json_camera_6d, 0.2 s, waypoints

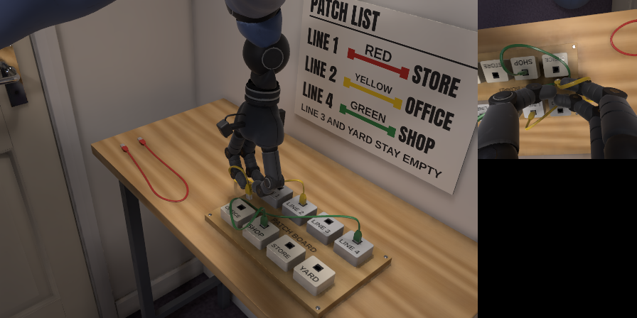R 29 54 881, -6 87 49, -50 -45 74, 0, tips 0 -13 159, 15 14 161, -15 5 158. Base. Camera 605, 1 -83 -55
{"arm": {"position": [0.029, 0.054, 0.881], "rotation": [-0.865, 0.199, -0.460, -0.498, -0.453, 0.739], "gripper": 0.000, "thumb": [0.000, -0.013, 0.159], "index": [0.015, 0.014, 0.161], "middle": [-0.015, 0.005, 0.158]}, "base": [0.000, 0.000, 0.000]}

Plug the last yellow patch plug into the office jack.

{"arm": {"position": [0.019, 0.061, 0.874], "rotation": [-0.873, 0.162, -0.460, -0.480, -0.450, 0.752], "gripper": 0.000, "thumb": [0.000, -0.006, 0.155], "index": [0.015, 0.007, 0.158], "middle": [-0.015, 0.004, 0.157]}, "base": [0.000, 0.000, 0.000]}
